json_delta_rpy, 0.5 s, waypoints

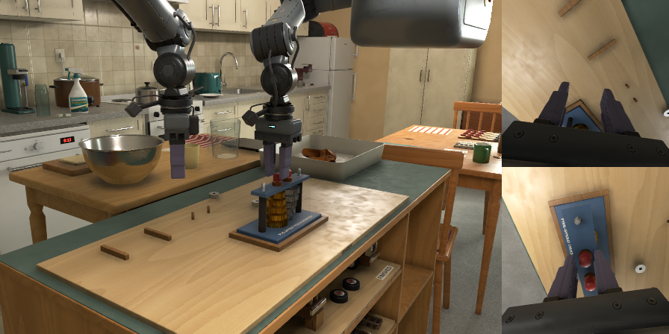R 285 19 158, 0 0 -100, 100 -1 0, 28. L 429 191 178, 0 0 -100, 70 -72 0, 48. Base. Camera -235 882 425, 55 -80 -25, -82 -57 1

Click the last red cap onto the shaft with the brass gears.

{"right": {"position": {"x": 0.0, "y": 0.0, "z": -5.0}, "grip": 0.07}, "left": {"position": {"x": 0.1, "y": 0.0, "z": -0.1}}, "base": {"forward": 0.1, "left": 0.1, "turn_left": 0.0}}
